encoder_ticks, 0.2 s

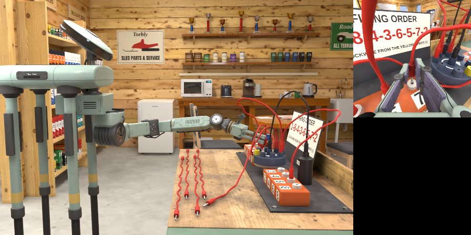R joints -72 86 83 88 59 26 37, 930 148 134, 83 -50 -26, -51 -86 0, 15. Torso joints 564. Base. Camera 563 -1468 432, -3 99 -12, 100 3 0
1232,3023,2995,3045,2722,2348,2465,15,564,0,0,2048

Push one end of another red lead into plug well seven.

1232,3002,3003,3044,2728,2343,2480,0,564,0,0,2048
